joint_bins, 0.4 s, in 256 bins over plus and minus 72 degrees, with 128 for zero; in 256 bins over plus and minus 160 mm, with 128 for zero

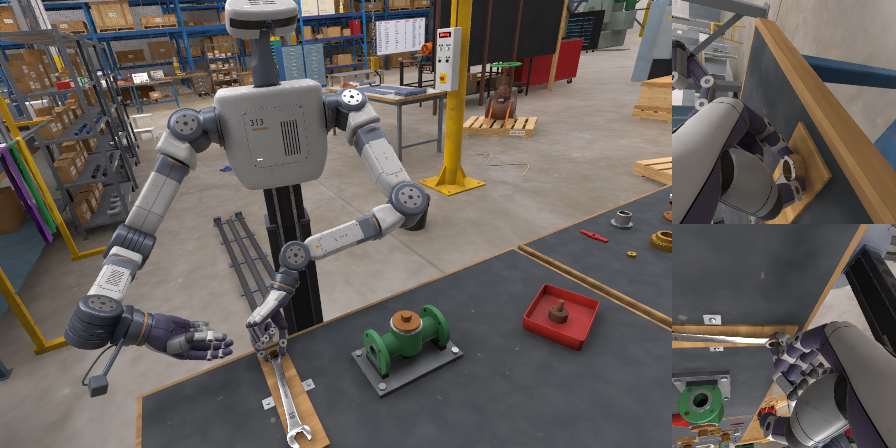R joints 33 34 -22 73 93 -98 128, 553 -195 985, 15 98 -10, -47 -2 -88, 42, tips 15 18 124, 24 75 125, 6 75 125, -10 40 66, -21 39 59. L joints 50 14 -88 93 13 -48 3, 506 -110 880, 57 9 -82, -15 99 0, 12, tips 16 -27 124, 16 -63 125, 7 -45 62, -10 -43 56, -22 -42 51. Torso joints 808. Base. Camera 1121 -59 1492, -87 17 -45, 24 97 -9

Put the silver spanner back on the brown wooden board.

128 128 128 128 128 128 128 113 128 128 128 128 128 128 128 128 128 128 128 128 128 128 128 128 128 128 128 128 128 128 28 125 153 137 124 103 139 128 128 128 128 128 128 128 128 128 128 128 128 128
